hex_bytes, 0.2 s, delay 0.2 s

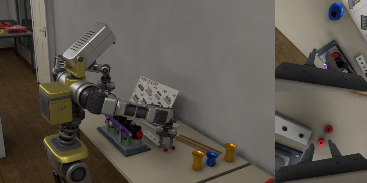R 186 899 1636, 0 100 0, 93 0 -36, 46. L -197 747 1996, 0 100 0, 94 0 -34, 32. Base. Camera 931, 1 33 95, 100 -2 0

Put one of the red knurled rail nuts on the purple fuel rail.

8007FE83780080080093F800800800800800800B4A800800800
